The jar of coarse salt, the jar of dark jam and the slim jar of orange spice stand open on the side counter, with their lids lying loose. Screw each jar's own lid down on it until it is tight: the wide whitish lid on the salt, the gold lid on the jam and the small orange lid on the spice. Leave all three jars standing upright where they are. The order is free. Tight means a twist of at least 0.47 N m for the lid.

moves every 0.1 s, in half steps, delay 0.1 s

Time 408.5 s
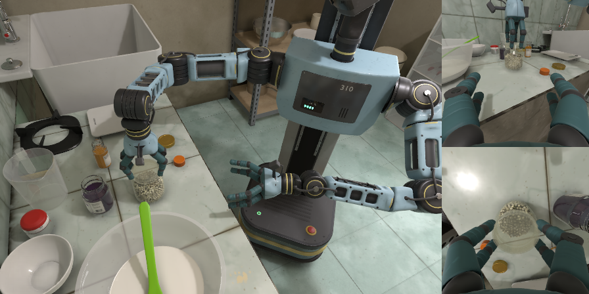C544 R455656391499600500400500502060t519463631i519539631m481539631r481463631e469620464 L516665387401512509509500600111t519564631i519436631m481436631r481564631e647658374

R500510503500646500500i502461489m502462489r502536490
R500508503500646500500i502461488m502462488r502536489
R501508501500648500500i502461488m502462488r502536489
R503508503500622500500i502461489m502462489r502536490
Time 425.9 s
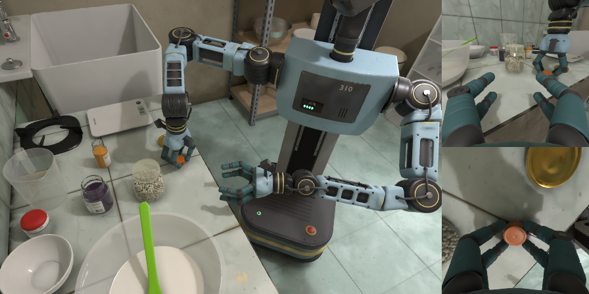C544 R474679422499600500560501580022t518480631i519518630m481517630r481482630e474615498 L511665388401512509509500600065t519540631i519460631m481460631r481540631e641658374

Rt500510495i500482492m500482492r500518492
Rt500518490i500470483m500471483r500529483
Rt500518491i500471483r500528483
Rr500527484
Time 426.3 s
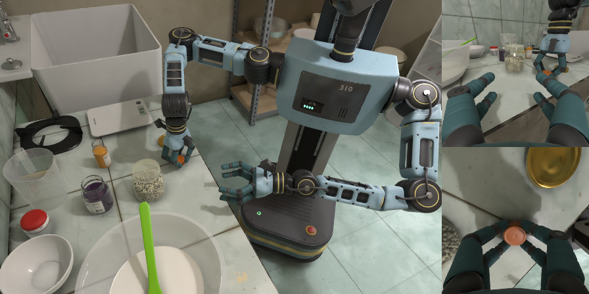C544 R474679422500600500560501580016t519483629i519515629m481514629r481485629e474615498 L511665388401512509509500600065t519540631i519459631m481460631r481540631e641658374

Rt499515493
hold
hold
R496474502500496500500
R483452504500486500500
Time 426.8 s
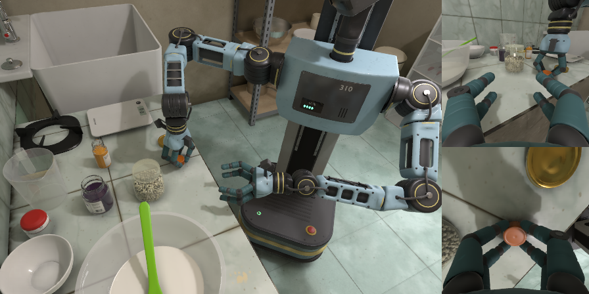C544 R474678422500600500560501580015t519483629i519515629m481514629r481485629e474615498 L511665388401512509509500600065t519540631i519459631m481460631r481540631e641658374

R452438511500450500500
R420438517500410500500
R394442523500382500500
R381446527501370501500
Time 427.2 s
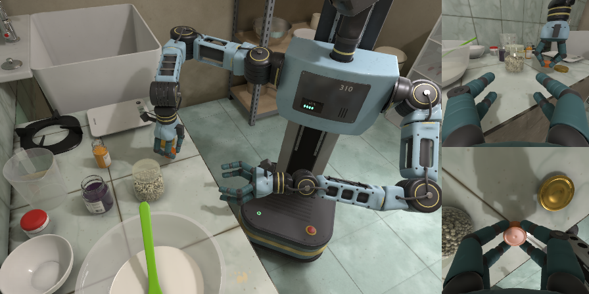C544 R462668424500600499523500597015t519483629i519515629m481514629r481485629e475614500 L511665388401512509509500600065t519540631i519460631m481460631r481540631e641658374

R377446529500366503500
R374448529500364503500
R374448529500364503500
R375448528500362503500
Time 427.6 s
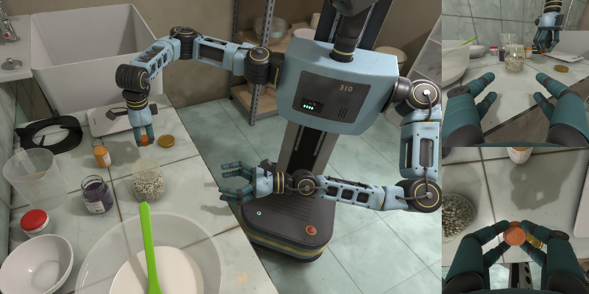C544 R441660429500600499449501586015t519483629i519515629m481514629r481485629e474614497 L511665388401512509509500600065t519540631i519459631m481460631r481540631e641658374

R375448528500364503500
R378450528500366503500
R391456526500380503500
R410464522500398503500t499514494
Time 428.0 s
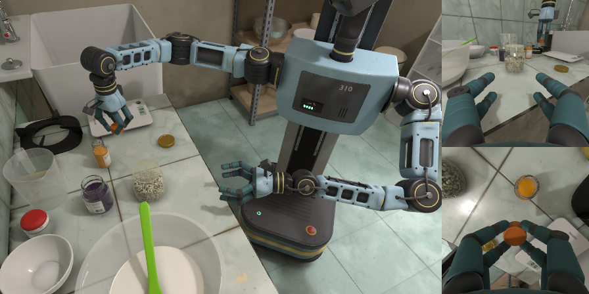C544 R421651433501600499404501528015t519483629i519515629m481514629r481485629e471616488 L511665388401512509509500600065t519540631i519459631m481460631r481540631e641658374

R441476514503432503500
hold
hold
hold
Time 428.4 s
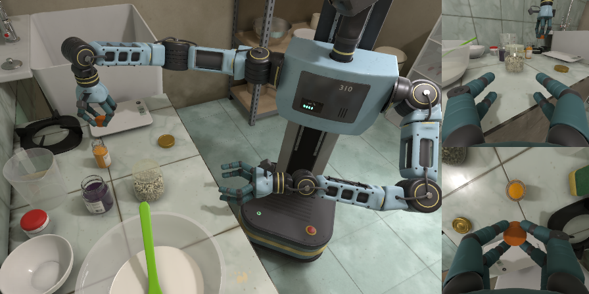C544 R413649435501600500400501498015t519483629i519515629m481514629r481485629e469617481 L511665388401512509509500600065t519540631i519459631m481460631r481540631e641658374

hold
hold
hold
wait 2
R505500480495490509500
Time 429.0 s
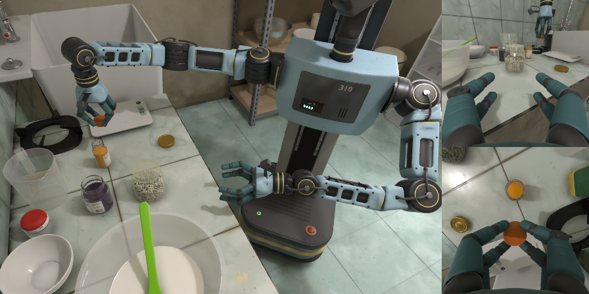C544 R413649435500600500400500498015t519483629i519515629m481514629r481485629e469617481 L511665388401512509509500600065t519540631i519459631m481460631r481540631e641658374

R508502456491478519500
R511504434490468529500
R513506426490466532500
R512510433490468529500
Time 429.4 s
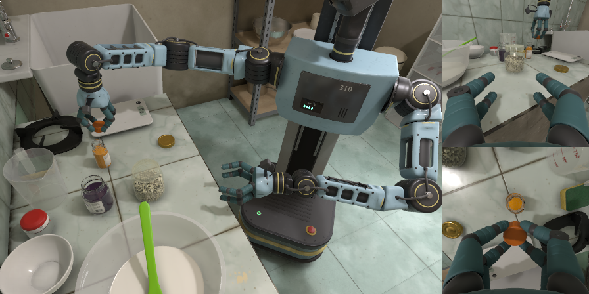C544 R414649426487599495402486484015t519483629i519515629m481513629r481485629e470617483 L511665388401512509509500600065t519540631i519459631m481460631r481540631e641658374

R510516447493474523500
R507518468
R505516486
R503512497
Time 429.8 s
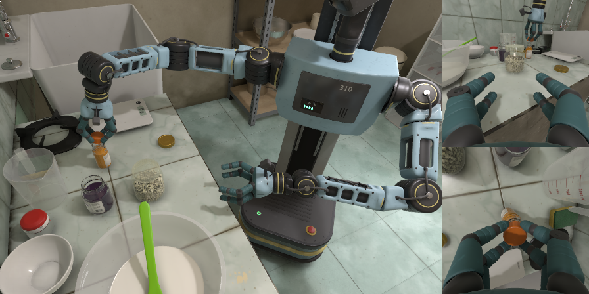C544 R415653418478597491406476474015t519483629i519515629m481513629r481485629e470618484 L511665388401512509509500600065t519540631i519459631m481460631r481540631e641658374

R500508500
R496504499
R493502496
R493502496
